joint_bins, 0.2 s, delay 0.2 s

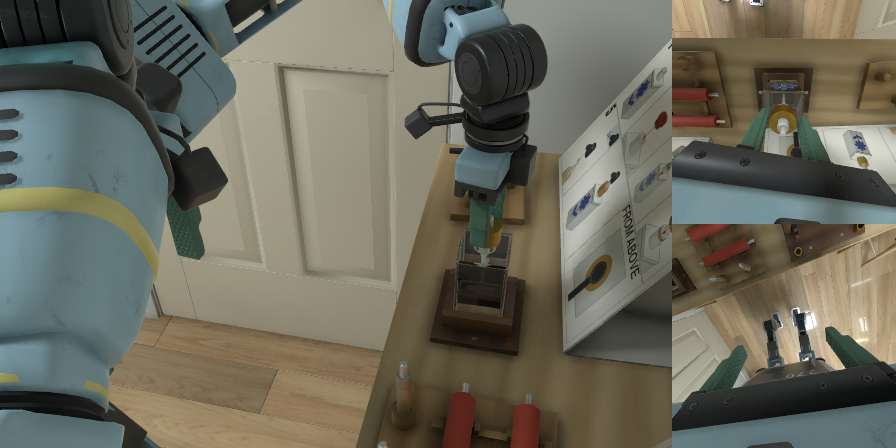R joints 131 12 -56 118 -61 115 -64, 296 -41 353, 0 0 -100, 0 -100 0, 110. L joints -23 118 47 112 103 -75 -144, 466 351 150, 1 -1 -100, 11 99 0, 41. Torso joints 365. Base. Camera 573 -315 704, -32 70 -64, 93 37 -6

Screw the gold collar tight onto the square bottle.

128 128 128 128 128 128 128 255 128 129 127 128 128 129 209 95 128 128 128 128
